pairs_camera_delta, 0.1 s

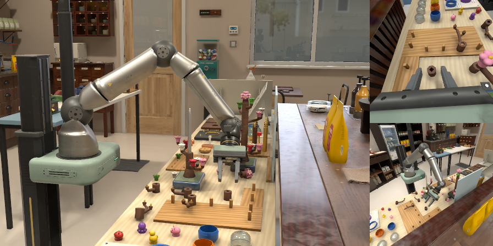R 146 185 1423, -11 78 -62, -99 -3 14, 44. Camera 526, 0 -98 -19

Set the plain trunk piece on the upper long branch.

position x=-1 y=+11 z=-3 rotation rx=+0.0 ry=-0.5 rz=-0.1
